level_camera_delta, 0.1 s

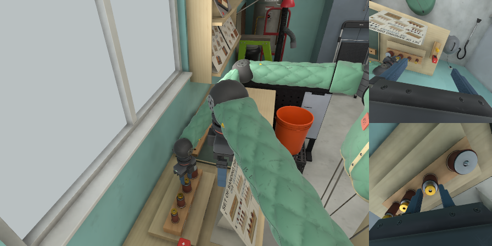R -50 907 768, 0 100 0, 68 0 73, 41. L 80 476 446, 0 100 0, -26 0 -97, 110. Base. Camera 1058, -4 59 81, 100 6 0

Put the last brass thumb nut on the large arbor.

R501484504500496500500 L500500500 B500500500
